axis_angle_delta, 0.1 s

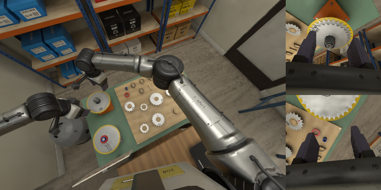R 507 181 199, -13 11 -99, 64 77 0, 62. L 382 283 198, 14 -11 -98, 64 77 0, 62. Base. Camera 215 -11 687, 35 -7 -93, -19 -98 0

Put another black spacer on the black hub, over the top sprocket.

right position: 0.0 0.0 0.0
left position: 0.0 0.0 0.0
base: 0.2 -0.7 -1.1
